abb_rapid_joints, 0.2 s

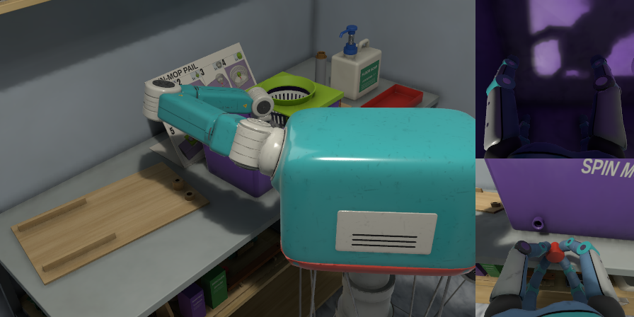R joints 4 2 -61 110 -15 -32 147, 306 148 31, 58 78 -21, 53 -56 -63, 21, tips 0 -17 122, 18 0 122, 0 17 122, -17 0 122. L joints 72 74 -79 123 -96 75 72, 382 293 54, 1 0 -100, 99 13 1, 126, tips 0 73 123, 73 0 123, 0 -73 123, -73 0 123. Torso joints 386. Base. Camera -936 163 961, 82 13 -55, 12 -99 -5
T_ROB_R: MoveAbsJ [3.7,2.4,-60.8,110.5,-15.2,-32.1,147.0], vmax, fine, tool0;
T_ROB_R: g_MoveTo 20.9;
T_ROB_R: Set_thumb [0.0,-17.0,122.2];
T_ROB_R: Set_index [17.8,0.0,122.5];
T_ROB_R: Set_middle [0.0,17.3,122.3];
T_ROB_R: Set_ring [-16.6,0.0,122.2];
T_ROB_L: MoveAbsJ [71.7,74.3,-79.2,123.2,-96.4,74.7,72.3], vmax, fine, tool0;
T_ROB_L: g_MoveTo 126.1;
T_ROB_L: Set_thumb [0.0,73.3,123.1];
T_ROB_L: Set_index [72.6,0.0,123.0];
T_ROB_L: Set_middle [0.0,-72.9,122.9];
T_ROB_L: Set_ring [-72.5,0.0,122.7];
Set_torso [386.1];
Set_base [0.0,0.0,0.0];

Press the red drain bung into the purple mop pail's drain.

T_ROB_R: MoveAbsJ [-5.5,-5.3,-60.4,106.5,-20.5,-28.4,144.9], vmax, fine, tool0;
T_ROB_R: g_MoveTo 5.9;
T_ROB_R: Set_thumb [2.0,11.0,103.2];
T_ROB_R: Set_index [-22.2,-5.0,88.5];
T_ROB_R: Set_middle [10.0,-16.7,96.3];
T_ROB_R: Set_ring [12.4,-7.0,103.2];
T_ROB_L: MoveAbsJ [71.7,74.2,-79.2,123.1,-96.4,74.8,72.3], vmax, fine, tool0;
T_ROB_L: Set_thumb [0.0,73.2,123.1];
T_ROB_L: Set_index [72.7,0.0,122.8];
T_ROB_L: Set_middle [0.0,-73.0,122.7];
T_ROB_L: Set_ring [-72.4,0.0,122.8];
Set_base [0.1,0.0,0.0];
